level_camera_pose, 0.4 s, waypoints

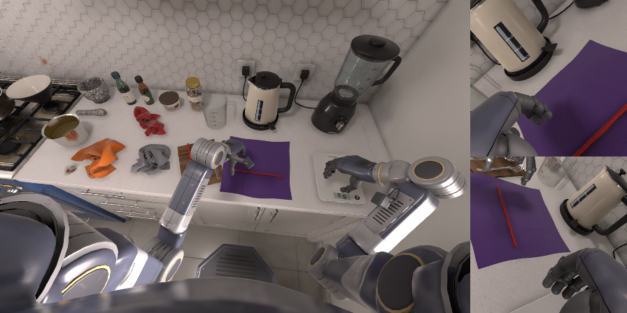R 325 529 241, 0 100 0, -57 0 82, 45, tips 15 17 124, 21 77 125, 4 77 125, -12 78 122, -28 80 109. L 6 588 352, 10 99 -2, -38 2 -93, 82, tips 15 1 125, 24 -96 126, 6 -97 125, -10 -40 66, -22 -39 59. Base. Head 6 57. Camera 1095, 0 84 54, 100 0 0
R581632310500600500443500582045t500500500i500500500m500500500r500500500l500500500 L502647338510599498462502407082t500500500i500500500m500500500r500500500l500500500 B500500500 E500500

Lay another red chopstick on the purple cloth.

R581632310500600500443500582044r500501500l500501500 L491646339507600497443502418071t500496500i500506500m500508500
